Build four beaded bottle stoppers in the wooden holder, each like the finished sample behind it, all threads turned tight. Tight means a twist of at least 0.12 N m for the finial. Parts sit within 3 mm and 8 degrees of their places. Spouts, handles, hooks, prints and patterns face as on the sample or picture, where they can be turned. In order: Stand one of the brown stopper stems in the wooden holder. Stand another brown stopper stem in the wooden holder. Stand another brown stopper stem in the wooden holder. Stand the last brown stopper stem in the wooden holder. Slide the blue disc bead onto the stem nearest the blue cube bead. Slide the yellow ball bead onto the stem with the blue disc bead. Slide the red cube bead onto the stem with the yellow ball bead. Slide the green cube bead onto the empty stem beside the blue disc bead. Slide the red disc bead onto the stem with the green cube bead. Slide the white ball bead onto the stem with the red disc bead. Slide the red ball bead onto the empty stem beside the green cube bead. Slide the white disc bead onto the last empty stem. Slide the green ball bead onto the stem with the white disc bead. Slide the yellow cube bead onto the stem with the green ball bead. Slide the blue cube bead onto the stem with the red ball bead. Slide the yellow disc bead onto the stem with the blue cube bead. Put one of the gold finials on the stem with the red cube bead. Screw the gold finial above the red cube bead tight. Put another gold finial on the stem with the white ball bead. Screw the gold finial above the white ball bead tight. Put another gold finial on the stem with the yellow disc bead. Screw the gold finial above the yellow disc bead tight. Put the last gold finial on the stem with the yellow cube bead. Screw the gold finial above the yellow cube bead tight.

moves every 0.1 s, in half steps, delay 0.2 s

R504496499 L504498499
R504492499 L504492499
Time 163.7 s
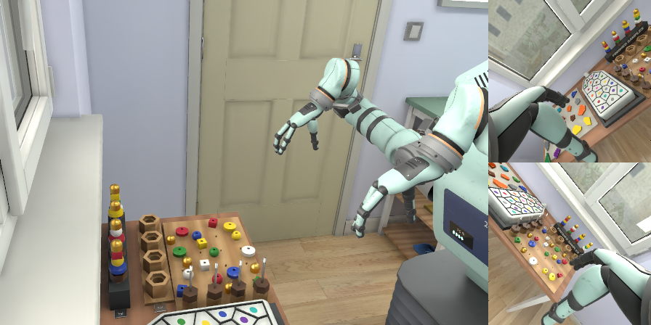C526 R542612498500600500406500465081t513490603i518589604m503590605e587603568 L561592392500600500594500535081t513510603i518411604m503410605e619568338

R504482501e504480501 L506482500e511478503
R506470500501500502500e511464503 L506470500501500502500e521458507
R509460502e518446505 L509458502e523448508
R508452500e520438505 L508454500e522446510
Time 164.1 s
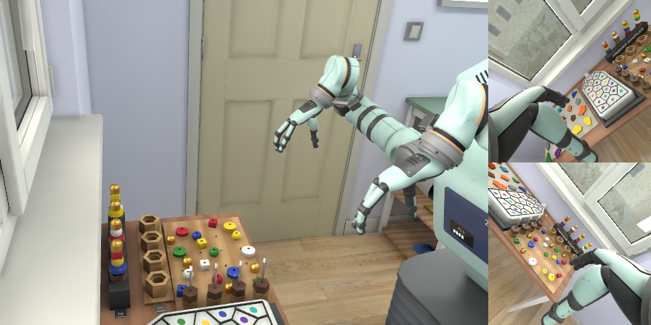C526 R541609498500600500406500465081t513490603i518589604m503590605e587602568 L561590392500600500594500535081t513510603i518411604m503410605e621566338

R506444498e515434502 L504446499e520444513
R502452499e513440503 L501452498e515452510
R499460498499500502500e516442504 L501460498499500502500e512456507
R501458498e518438503 L502460499e512454507
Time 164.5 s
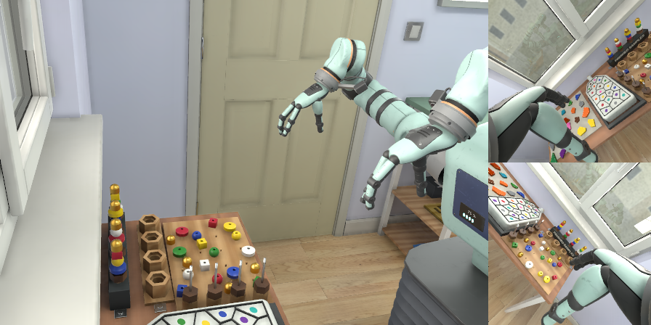C526 R543599498499600500406500465081t513490603i518589604m503590605e591589568 L562579393500600500594500535081t513510603i518411604m503410605e626553341

R504454499500500500500e517434501 L504456499500500500500e513452509
R504456501e515436500 L504456499e511456509
R504460499e515440500 L501460498e508460508
R501462498e515442500 L501464498e508462506
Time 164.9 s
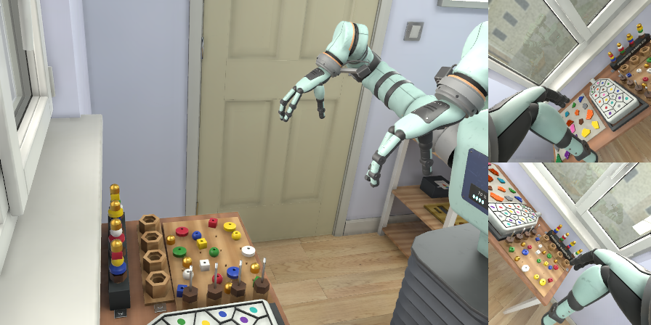C526 R542589499499600500406499465081t513490603i518589604m503590605e596572569 L562569393499600499594501535081t513510603i518411604m503410605e631540343

R501458498e515440500 L501460498e508462506
R504458499e515440500 L501460498e508460506
R504460499e515438500 L504460499e508458506
R502456499e516432498 L504458499e508458508
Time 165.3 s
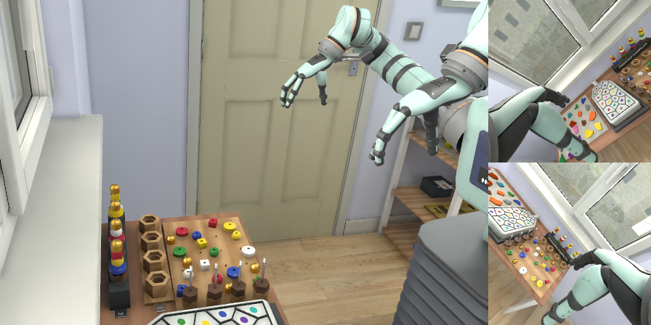C526 R542581498499600500406499465081t513490603i518589604m503590605e598562569 L561562392499600500594501535081t513510603i518411604m503410605e632533344

R502456499e515432496 L501460498e507460509
R503462497e513436496 L501464498e504462507
R501460498500500500500e515434496 L501460498e506460507
R502460499e515432494 L501460498e506460507
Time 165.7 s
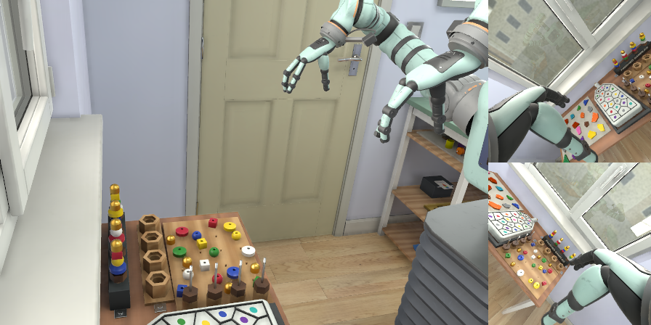C526 R542573498499600500406499465081t513490603i518589604m503590605e601548569 L562553392499600499594501535081t513510603i518411604m503410605e634523346

R502460499e517430493 L501462498500500500500e504460507
R501464498500500500500e516428491 L501466498e504462505
R501474498e514434492 L501474498502500499500e501466504
R502484499e510454493 L501484498e501480502
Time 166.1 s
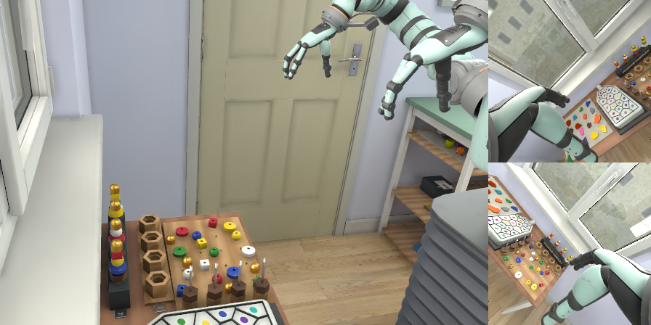C526 R542564498500600500406500465081t513490603i518589604m503590605e606530567 L561544392500600500594501535081t513510603i518411604m503410605e636512348

R502494499 L501496498500500500500e499494502
hold
hold
hold
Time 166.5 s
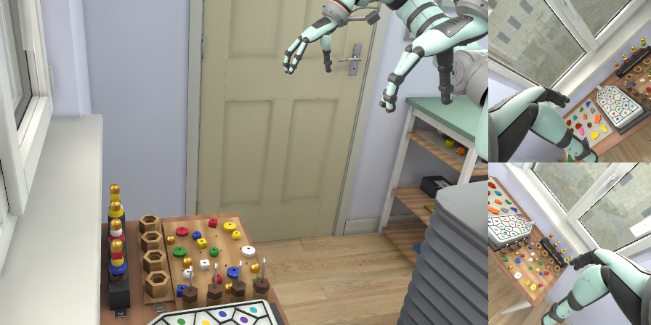C526 R541563498500600500406500465081t513490603i518589604m503590605e607524567 L561543392500600500594500535081t513510603i518411604m503410605e636509348

hold
B502500500
B508498500
B519495501
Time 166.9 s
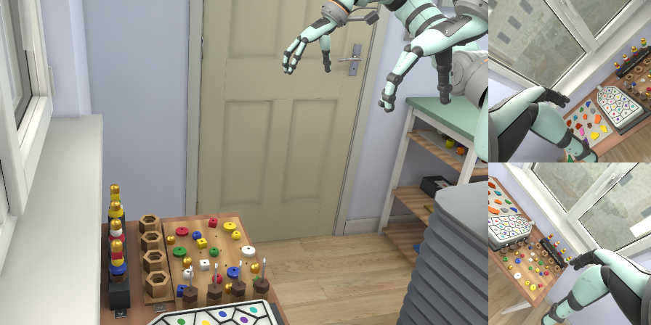C526 R541562498500600500406500465081t513490603i518589604m503590605e607524567 L561543392500600500594500535081t513510603i518411604m503410605e636509348

B530492501
B540489501
B548487501
L489500499 B555486502
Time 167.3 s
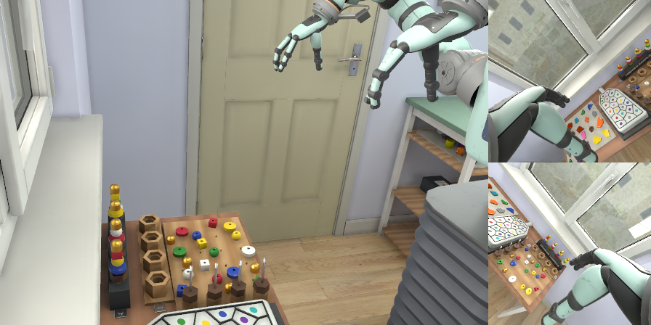C526 R530562497499600500406499465081t513490603i518589604m503590605e594524565 L550542390500600500593500536081t513510603i518411604m503410605e623509347

B559485502
B561484502
B561484502
B558485502
